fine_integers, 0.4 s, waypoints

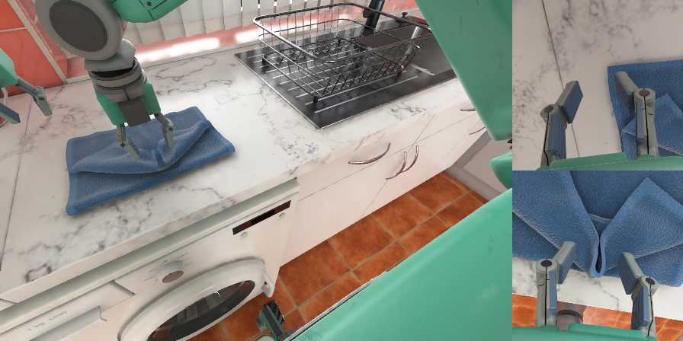R 482 -16 967, 9 0 -100, 3 -100 0, 50. L 640 167 1008, 34 1 -94, 3 -100 0, 40. Base. Camera 113 -37 1259, 57 -32 -76, -48 -88 0
48191,-1599,96706,31358,550,1384,5027,63977,16687,100774,-30885,-481,-5401,4033,0,0,0

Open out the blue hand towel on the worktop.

49572,-2968,101966,31360,549,1388,5030,63974,16474,100786,-30886,-481,-5401,4035,0,0,0
